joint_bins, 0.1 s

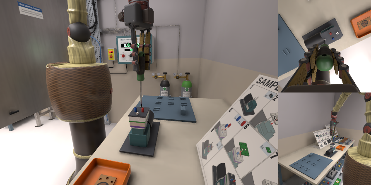R joints 47 12 31 89 0 48 -9, 414 -419 295, 0 0 -100, -62 -79 0, 30. Torso joints 412. Camera 426 -908 336, -4 96 -28, 100 3 -3

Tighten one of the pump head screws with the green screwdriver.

128 128 128 128 129 128 172 0 128
